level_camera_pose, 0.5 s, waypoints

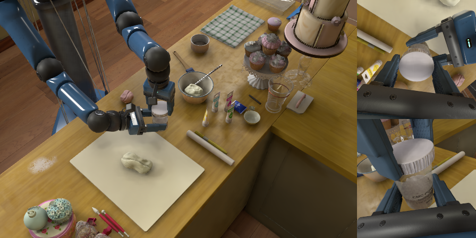R -60 984 767, 92 29 27, 28 0 -96, 57. L -57 915 765, 1 100 -1, -94 2 35, 64. Camera 1995, 0 79 62, 100 -1 0
R485746442592529527528500404057 L486729441501600499406502535064

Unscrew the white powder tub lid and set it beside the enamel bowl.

R499752456595529515515501401048 L508727451506599491400506507054
